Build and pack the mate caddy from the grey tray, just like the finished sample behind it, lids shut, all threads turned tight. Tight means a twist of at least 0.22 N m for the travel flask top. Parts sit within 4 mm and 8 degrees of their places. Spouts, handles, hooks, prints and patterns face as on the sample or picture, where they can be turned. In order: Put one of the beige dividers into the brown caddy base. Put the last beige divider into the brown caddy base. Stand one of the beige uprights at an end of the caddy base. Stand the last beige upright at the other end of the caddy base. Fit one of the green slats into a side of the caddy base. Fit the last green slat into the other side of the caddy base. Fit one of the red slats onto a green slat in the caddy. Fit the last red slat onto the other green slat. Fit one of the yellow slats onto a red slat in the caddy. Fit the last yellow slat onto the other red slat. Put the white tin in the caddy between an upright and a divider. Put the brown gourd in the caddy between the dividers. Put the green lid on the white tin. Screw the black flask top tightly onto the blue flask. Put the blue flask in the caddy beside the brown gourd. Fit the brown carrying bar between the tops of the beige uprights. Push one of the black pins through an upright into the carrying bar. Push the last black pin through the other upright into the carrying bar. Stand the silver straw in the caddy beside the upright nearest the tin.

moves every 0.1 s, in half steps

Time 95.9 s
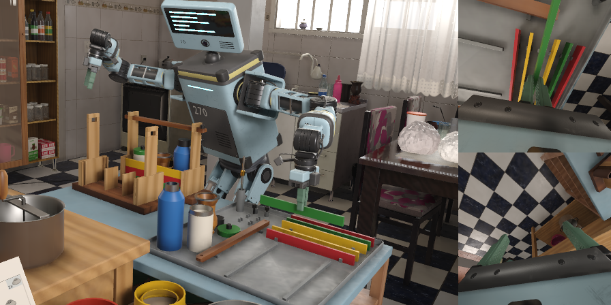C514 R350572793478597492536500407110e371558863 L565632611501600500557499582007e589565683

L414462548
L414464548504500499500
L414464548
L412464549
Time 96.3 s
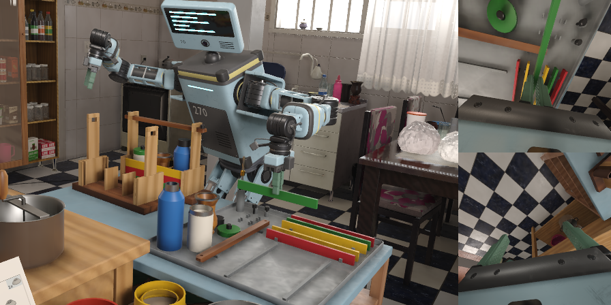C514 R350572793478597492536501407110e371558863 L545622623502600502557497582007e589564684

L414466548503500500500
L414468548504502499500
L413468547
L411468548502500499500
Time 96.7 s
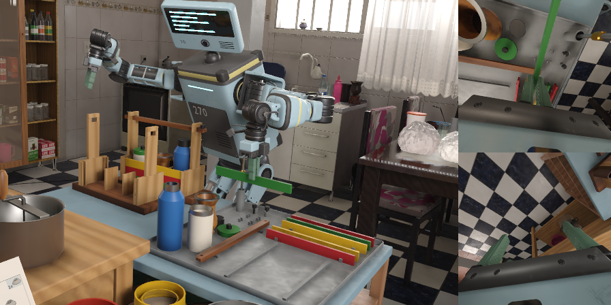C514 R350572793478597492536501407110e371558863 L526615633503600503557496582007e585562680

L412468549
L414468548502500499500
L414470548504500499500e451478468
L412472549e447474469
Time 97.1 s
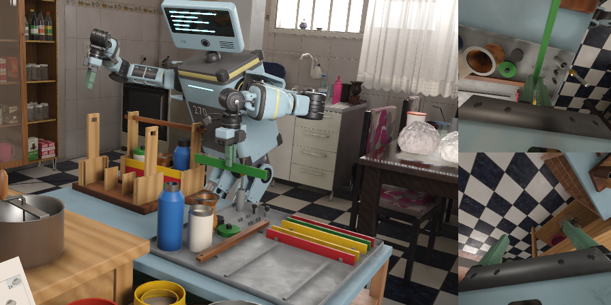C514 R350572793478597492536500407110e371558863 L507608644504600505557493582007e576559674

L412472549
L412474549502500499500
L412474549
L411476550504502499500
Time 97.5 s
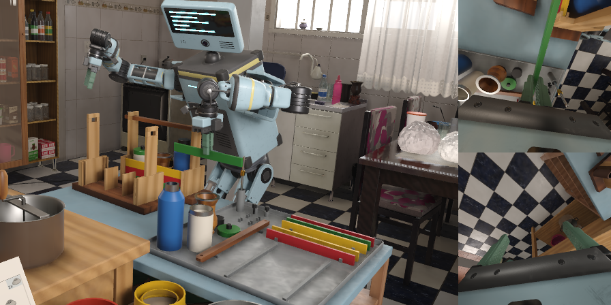C514 R350572793478597492536501407110e371558863 L488602655506600506557492582007e562554668

L411478550e422472479
L410480549502500499500
L411480550
L411484550502500499500
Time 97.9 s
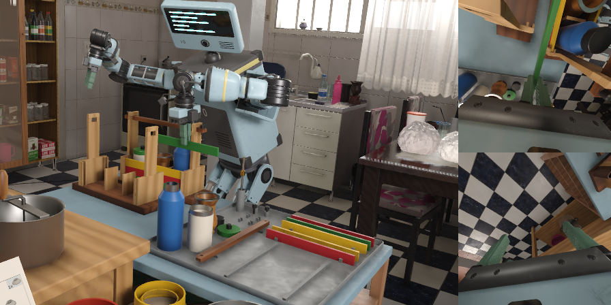C514 R350572793478597492536501407110e371558863 L471598665507600507557490581007e544549665

L411486550503500500500
L411490550503500500500e413480505
L411494550502500499500e406480512
L409498552502500499500e407488517
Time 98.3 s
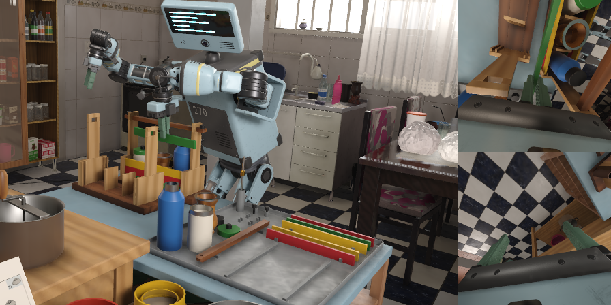C514 R350572793478597492536501407110e371558863 L449595677508599509557488581007e523545666

L411506550502502499500e407496521
L412516549
L414526548503500500500
L422538545503500500500
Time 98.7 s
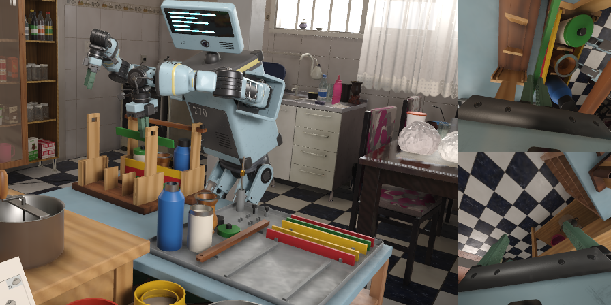C514 R350572793478597492536501407110e371558863 L429600688509599511558486581007e503546672

L432554538
L449568528502500499500
L465574520e459534519
L481568511e478528511
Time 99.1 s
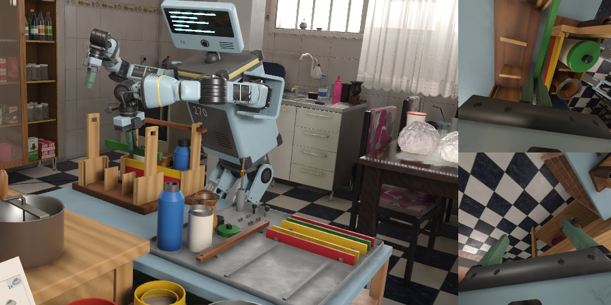C514 R350572793478597492536500407110e371558863 L419614694510599511558485580007e490553677

L493552505
L501530502
hold
hold
hold
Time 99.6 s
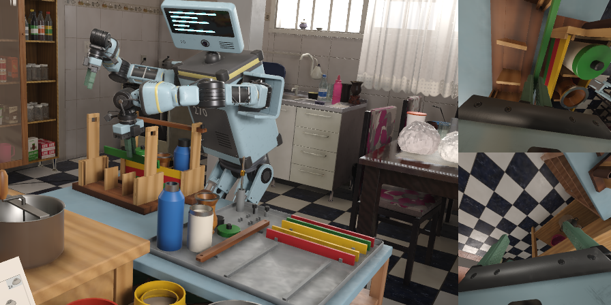C514 R350572793478597492536500407110e371558863 L419620694510599511558485580007e489557678

L500500500e497490502
Le496474505
Le494462509
Le491462511
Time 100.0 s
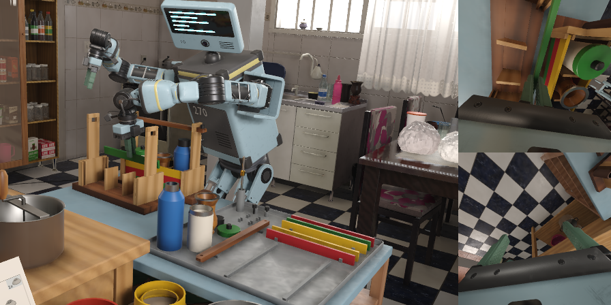C514 R350572793478597492536500407110e371558863 L419620694510599511558485580007e489552679

Le492460513
Le492464513
Le489466515
hold
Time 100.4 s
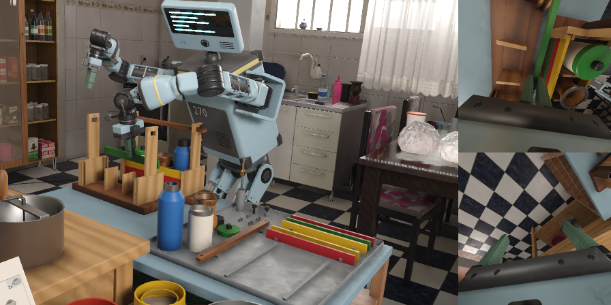C514 R350572793478597492536501407110e371558863 L419620694510599511557485580007e487544682

hold
hold
hold
hold
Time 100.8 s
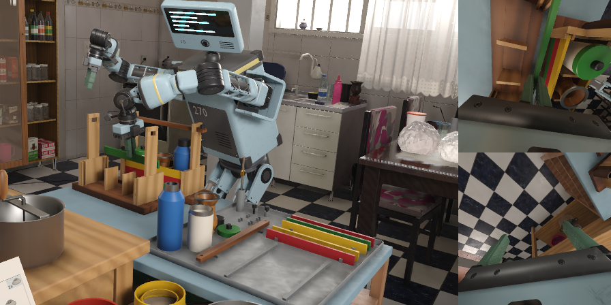C514 R350572793478597492536500407110e371558863 L419620694510599511557485581007e487543682

L499510498
L499518498
L499520498
L499516498
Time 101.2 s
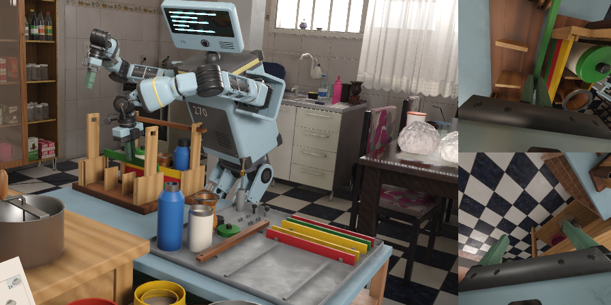C514 R350572793478597492536500407110e371558863 L418623694509599512558485580007e486545682

L498510497499500498500
L498510494494500499500
L499510496486500505500e502484503
L502508499478500511500e506466505
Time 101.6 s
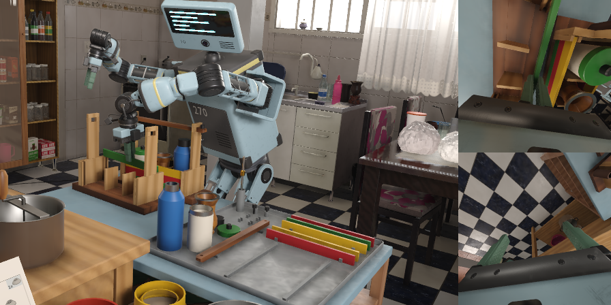C514 R350572793478597492536500407110e371558863 L418624693505600507558492581007e487544681

L504508502480500509500
L505510504488502504500
L504510502494502499500
hold
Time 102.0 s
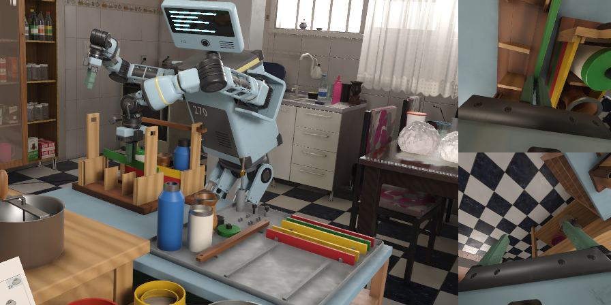C514 R350572793478597492536500407110e371558863 L418625694499600500558500581007e488540682

hold
L504494499494502492500
L505486497492502489500
L502480499493502490500
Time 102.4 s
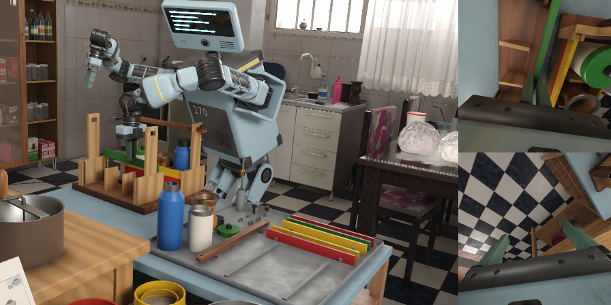C514 R350572793478597492536500407110e371558863 L419623694503600497559500581007e487539683

L502482499
L500488500
hold
hold
hold
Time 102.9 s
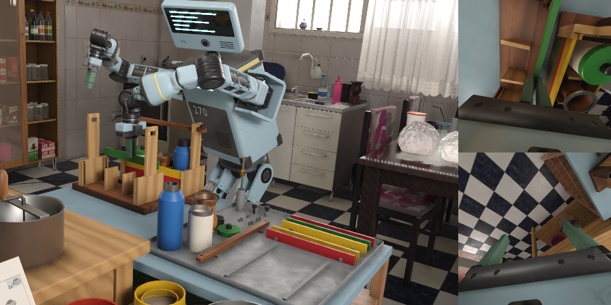C514 R350572793478597492536500407110e371558863 L419621694505600496559500581007e487538684

L500498500502500499500
L500498500505500497500
L499498498511500495500
L499498498513500494500
